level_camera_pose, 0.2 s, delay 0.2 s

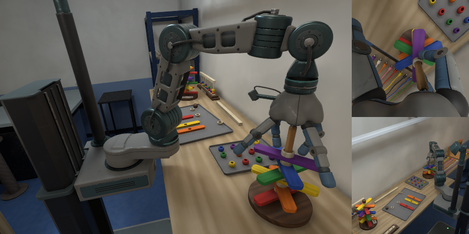R 258 299 396, 0 100 0, 100 0 6, 148, tips 0 -126 136, 41 0 158, 0 41 158, -126 0 136. Base. Camera 498, -3 42 91, 100 8 0
R565575349500600500600500506148t500500500i500500500m500500500r500500500 B500500500

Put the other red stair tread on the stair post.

R562573346500600500600500506149t500501500
